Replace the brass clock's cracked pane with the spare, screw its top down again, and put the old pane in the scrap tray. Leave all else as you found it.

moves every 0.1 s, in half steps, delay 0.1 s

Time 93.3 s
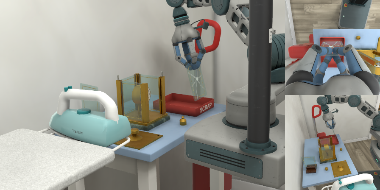C515 R544595698521597485403518482005t500487657i513500657m500511657r488500657e571532656

Rt499510495i483501490m498480488r513501493
R500498502t499510495i483501490m498480488r513501493
R500498500t499510495i483501490m497480488r513501493
Rt499510495i483501490m497480488r513501493
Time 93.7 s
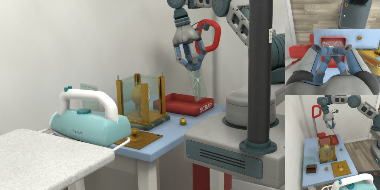C515 R545596698521597485403518482005t500487657i513500657m500511657r488500657e572533656

Rt499510495i483501490m497480488r513501493
R501514496t499510495i483501490m497480488r513501493
R505536491t499510495i483501490m497479488r513501493
R508544489500502500500t499510495i483501490m497479488r513501493
R509538491t499510495i483501490m497479488r513501493
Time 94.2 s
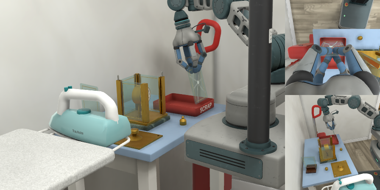C515 R545599697521597485403518482005t500487657i513500657m500511657r488500657e572536656

R505528495t499510495i483501490m497479487r513501493
R504520497t499510495i483501490m497479487r513501493
R502510498t499510495i483501490m497479487r513501493
R502504498t499510495i483501490m497479487r513501493
